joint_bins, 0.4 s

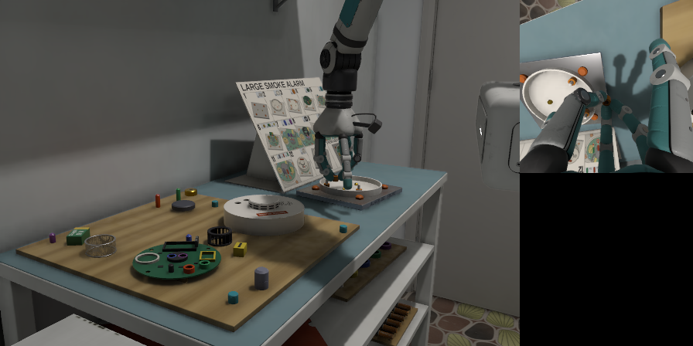R joints 45 42 103 1 35 -56, 434 -371 73, 0 1 -100, 98 18 0, 9, tips 0 -12 147, 93 -30 143, 8 11 147, -7 10 147, -89 -29 145. Torso joints 753. Base. Camera 187 655 326, 38 -90 -23, -92 -39 0

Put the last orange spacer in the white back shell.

148 158 69 128 157 56 0 128 128 128 127 129 129 128 128 128 128 128 128 128 128 128 128 128 128 128
